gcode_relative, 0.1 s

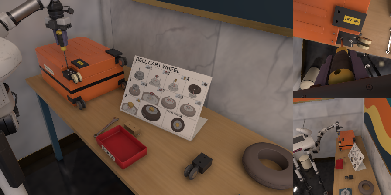R 759 122 347, 0 -1 -100, -2 -100 1, 33. Base. Camera -142 -635 745, 79 28 -55, 33 -94 0

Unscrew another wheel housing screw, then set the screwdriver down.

G91 G1 X-0.1 Y0.5 Z0.0 A-0.1 B-0.2 C-12.8 S0.4
